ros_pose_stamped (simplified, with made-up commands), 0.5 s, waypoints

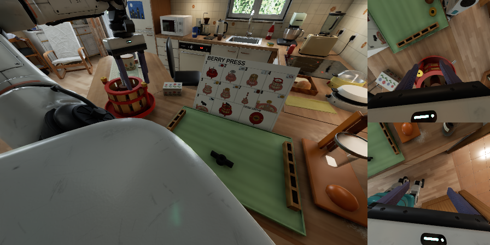R 330 -280 347, 0 0 -100, 0 -100 0, 128. L 217 593 218, 2 -8 -100, -97 -24 0, 72. Base. Head 58 44. Camera 114 69 471, 38 61 -69, 85 -53 0
right_pose: {position: {x: 0.3296, y: -0.2805, z: 0.3470}, orientation: {x: 1.000, y: -0.001, z: 0.001, w: 0.000}}
right_gripper: {position: 0.1280}
left_pose: {position: {x: 0.2169, y: 0.5930, z: 0.2185}, orientation: {x: 0.786, y: -0.617, z: 0.031, w: 0.025}}
left_gripper: {position: 0.0717}
base: {forward: 0.0000, left: 0.0000, turn_left: 0.000}
head: {pan: 1.010, tilt: 0.768}

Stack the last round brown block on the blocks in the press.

right_pose: {position: {x: 0.3296, y: -0.2804, z: 0.3470}, orientation: {x: 1.000, y: -0.001, z: 0.001, w: 0.000}}
left_pose: {position: {x: 0.2449, y: 0.4608, z: 0.1615}, orientation: {x: 0.699, y: -0.708, z: 0.069, w: 0.070}}
left_gripper: {position: 0.0715}
head: {pan: 1.008, tilt: 0.768}
